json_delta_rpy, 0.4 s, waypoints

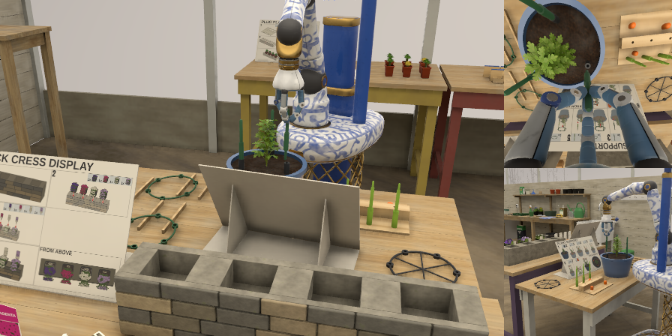R 475 145 325, -1 0 -100, 25 97 0, 5, tips 0 -10 146, 9 6 147, -9 5 146. Base. Camera 1725 886 769, -76 -53 -39, -57 82 0

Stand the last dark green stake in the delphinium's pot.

{"arm": {"position": {"x": -7.2, "y": -2.2, "z": -10.4}, "rotation": {"roll": 0.5, "pitch": 1.6, "yaw": 0.0}, "grip": 0.00, "thumb": {"thumb_x": 0.0, "thumb_y": 9.3, "thumb_z": -4.9}, "index": {"index_x": -12.2, "index_y": -8.8, "index_z": -8.0}, "middle": {"middle_x": 9.9, "middle_y": -5.0, "middle_z": -5.9}}, "base": {"forward": 0.1, "left": 0.0, "turn_left": 0.0}}
